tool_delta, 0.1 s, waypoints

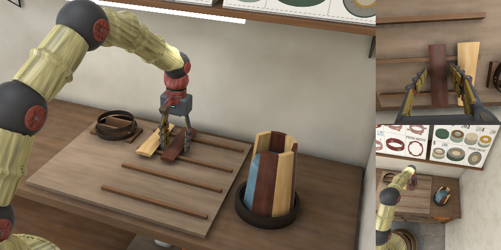R -32 791 1194, -1 100 -1, -92 -1 39, 66. Base. Camera 839, 0 52 86, 100 -1 0

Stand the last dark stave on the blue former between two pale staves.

R500500500501500500470 B501500500
